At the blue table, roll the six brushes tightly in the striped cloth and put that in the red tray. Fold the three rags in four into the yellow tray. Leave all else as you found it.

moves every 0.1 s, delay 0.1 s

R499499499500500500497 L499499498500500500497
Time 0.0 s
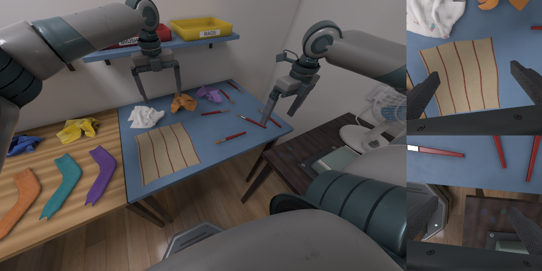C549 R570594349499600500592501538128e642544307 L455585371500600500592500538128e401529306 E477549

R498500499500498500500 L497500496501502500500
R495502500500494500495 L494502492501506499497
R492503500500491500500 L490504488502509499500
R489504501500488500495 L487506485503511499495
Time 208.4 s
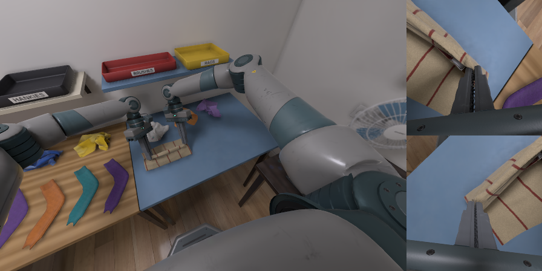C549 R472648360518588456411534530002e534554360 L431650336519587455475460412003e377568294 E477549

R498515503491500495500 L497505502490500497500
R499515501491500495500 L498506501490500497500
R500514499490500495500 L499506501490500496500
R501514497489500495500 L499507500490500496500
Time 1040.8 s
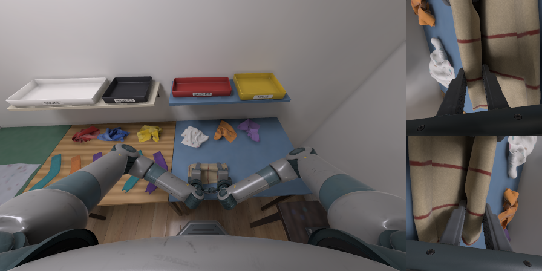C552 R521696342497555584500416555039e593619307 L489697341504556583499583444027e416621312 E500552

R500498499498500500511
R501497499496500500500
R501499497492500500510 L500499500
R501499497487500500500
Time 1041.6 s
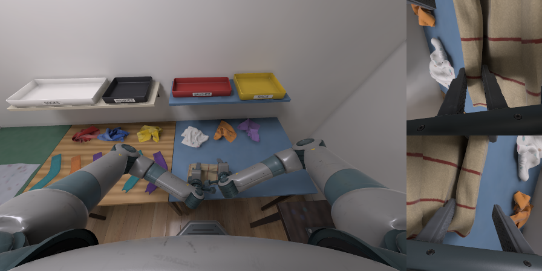C552 R521694341496573568500432573071e597611312 L489697341504556583499583444025e416621312 E500552

R501504494480500500504
R500504495481500500500 L499499499500500500497
R500504495481500500500
R500504496482500500500
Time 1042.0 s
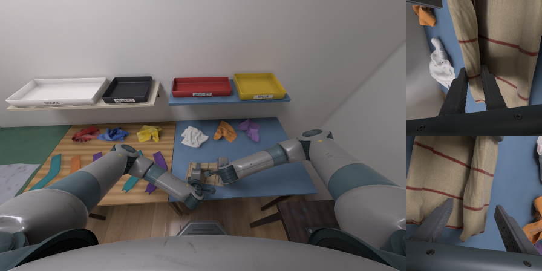C552 R521696339496588548500452588075e599603316 L489697341504556583500583444021e416621312 E500552

R500504496482500500500
R500504497485500499500
L500499499
R499500498496500500500
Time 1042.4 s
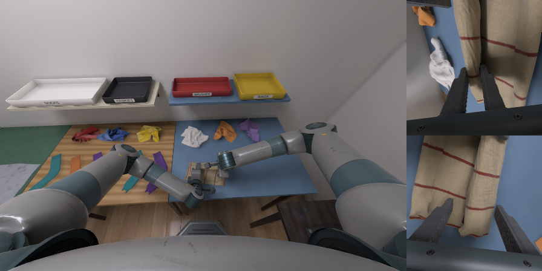C552 R521698338497596529500471596075e599598319 L489697341504556583499583444021e416621311 E500552

hold
hold
hold
hold
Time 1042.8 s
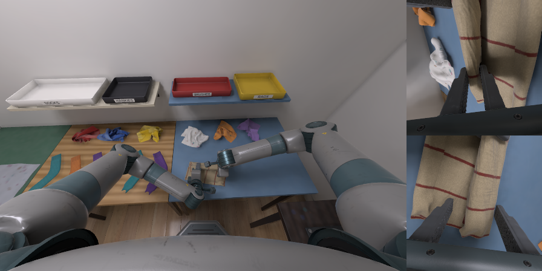C552 R521698337496596527500473596075e599597320 L489697341504556583499583444021e416621312 E500552

R500501501496500500504
R500502504493500500507 L500500499500500500503
R500503506490500500500
R500504505488500500500 L499500499500500500503
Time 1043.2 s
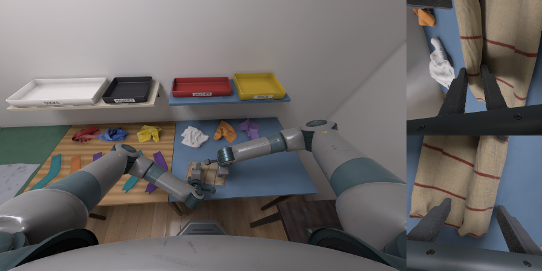C552 R521699338496598522500478598082e599596320 L489697341504556583499583444024e416621312 E500552

R500505504486500500500
R499505503486500500500 L499499499500500500503
R499504501488500500500
R499503501490500500497 L500499500
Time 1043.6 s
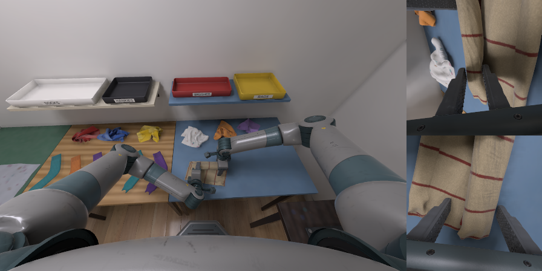C552 R521701340496600505500495600082e596593323 L489697341504556583499583444029e416621312 E500552

R500501500494500500496
R500500500498500500497
R500499500
R500499500500500500497
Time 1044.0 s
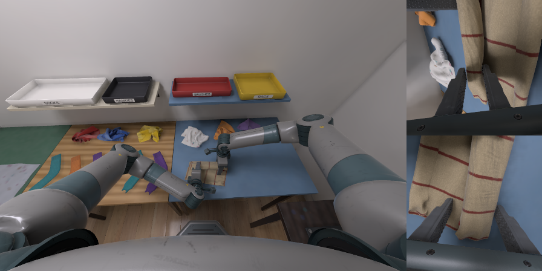C552 R521701340496600498500502600076e594592324 L489697341504556583499583444030e416621312 E500552

R500499500
R499499501500500500497
R499499501
R500499501500500500497
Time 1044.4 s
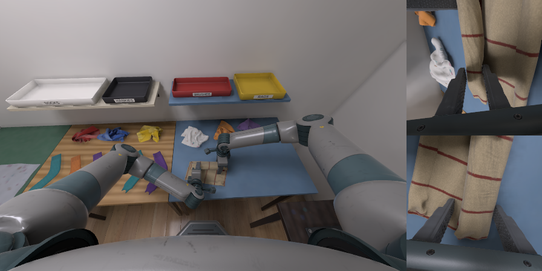C552 R521701341496600498500502600070e594592324 L489697341504556583499583444030e416621312 E500552

R500499502
R500499502499500500497
R500499502
R500499501500500500497
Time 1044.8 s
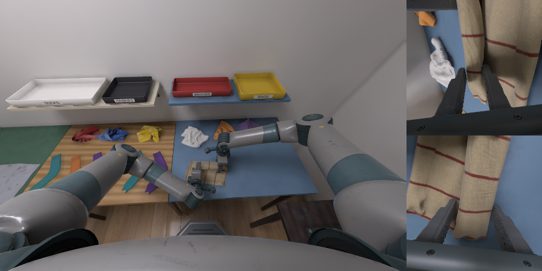C552 R521701342496600497500503600064e594592324 L489697341504556583499583444030e416621312 E500552

R500499501500500500500
R500499500500500500497
R500499500
R499499500499500499497
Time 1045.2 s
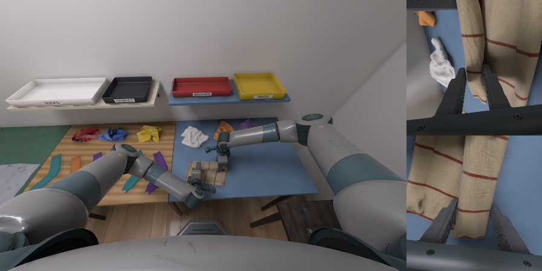C552 R521701342496600497500503600058e594592324 L489697341504556583499583444030e416621312 E500552

hold
R500499500500500500497
hold
R500500499500500500497
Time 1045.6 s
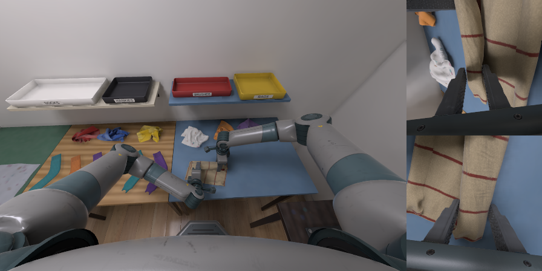C552 R521701343497600496500504600052e593592324 L489697341504556583499583444030e416621312 E500552

hold
R499499499500500500497
R500499499
R500499499500500500497
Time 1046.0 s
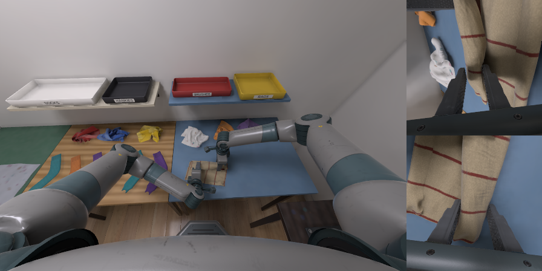C552 R521701343497600496500504600047e593592324 L489697341504556583499583444030e416621312 E500552

L499499499500500500503
R500499499500500500497
L499499498500500500507
R500499499500500500497 L500499496499500500500
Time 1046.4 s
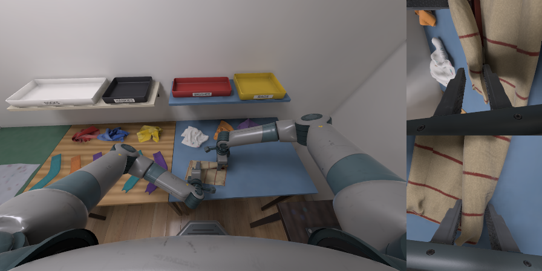C552 R521701343496600496500504600041e593592324 L489696341504556583499583444035e416621312 E500552

L500500495498500500504
R500499499500500500497 L500499495497500500500
L499499495497500500505
L499499496496500500500
